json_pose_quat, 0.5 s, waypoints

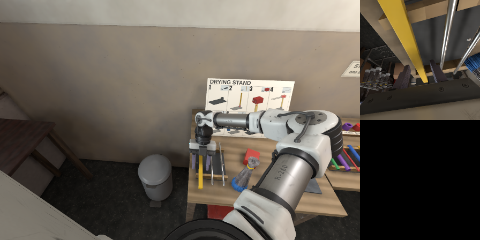R 604 104 28, -47 -17 -87, 34 -94 -1, 50. Base. Camera 243 34 686, 64 30 -71, 43 -90 0
{"arm": {"position": [0.604, 0.104, 0.028], "rotation": [0.042, 0.951, 0.169, -0.256], "gripper": 0.050}, "base": [0.000, 0.000, 0.000]}

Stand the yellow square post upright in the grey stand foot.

{"arm": {"position": [0.604, 0.103, 0.026], "rotation": [0.042, 0.951, 0.169, -0.255], "gripper": 0.010}}
